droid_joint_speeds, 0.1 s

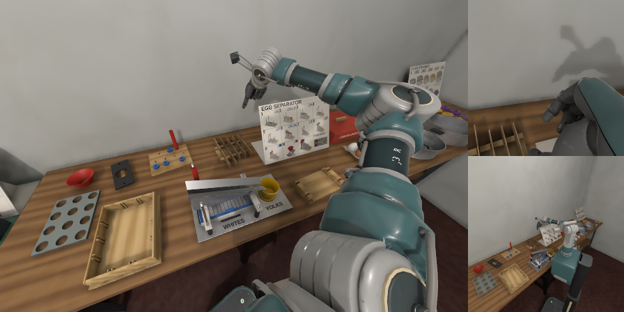R joints 121 72 -115 89 -112 65 -101, 613 -459 312, 28 19 -94, 62 -78 2, 22, tips 15 21 124, 15 72 126, 7 44 74, -10 40 66, -22 40 59. Torso joints 743. Base. Head -35 45. Camera 120 -53 627, 58 -40 -71, -57 -82 0

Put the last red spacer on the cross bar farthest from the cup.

[0.00, 0.00, 0.00, 0.00, 0.00, 0.00, 0.00, 0.77, 0.000, 0.000, 0.000, 0.000, 0.000, 0.000, 0.000, 0.000, 0.000, 0.000, 0.000, 0.000, 0.000, 0.000, 0.000, 0.000, 0.000, -0.001, 0.01, 0.00, 0.00]
